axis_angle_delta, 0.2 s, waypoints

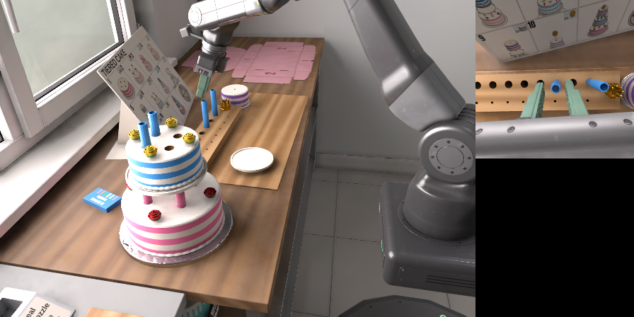R 668 -312 149, 35 1 -94, 1 -100 0, 30. Base. Camera 282 734 612, 23 -81 -53, -97 -24 -6

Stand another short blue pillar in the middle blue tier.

position: -0.1 0.0 -0.5
base: 0.0 0.0 0.0
